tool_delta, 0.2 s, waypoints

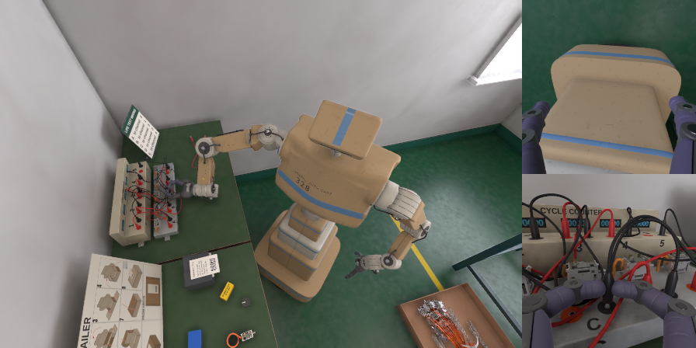R -461 1035 685, -100 3 6, 6 1 100, 5, tips 0 -11 129, 0 10 130. L 546 1388 420, -12 96 24, -51 15 -85, 126, tips 0 75 146, 0 -74 147. Base. Camera 1890, 2 80 61, 100 -2 0

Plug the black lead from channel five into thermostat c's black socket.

R492500500500500500495t500515490i500477484 L500500500500500500500 B500500500
